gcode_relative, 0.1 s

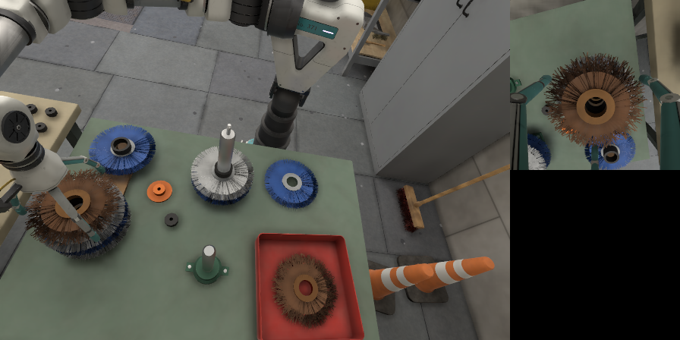R 616 -440 158, 0 0 -100, -57 -82 0, 175, tips 0 -100 196, 88 51 196, -90 52 195. Base. Camera 785 -73 782, -54 3 -84, -22 96 17

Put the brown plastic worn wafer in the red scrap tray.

G91 G1 X-0.1 Y10.1 Z6.9
